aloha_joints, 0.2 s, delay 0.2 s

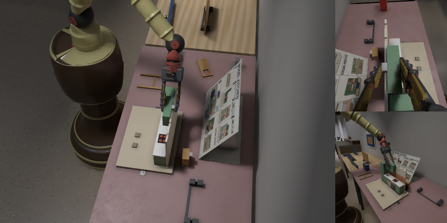R joints 38 15 30 84 -48 44 -84, 471 -522 240, -11 -57 -81, -98 19 0, 44. Torso joints 219. Base. Camera 474 -1525 1511, -1 61 -79, 100 -2 -2
[0.661, 0.255, 0.524, 1.474, -0.839, 0.766, -1.457, 0.33, 0.219, 0.000, 0.000, 0.000]

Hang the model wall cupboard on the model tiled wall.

[0.661, 0.263, 0.535, 1.474, -0.854, 0.753, -1.436, 0.26, 0.219, 0.000, 0.000, 0.000]
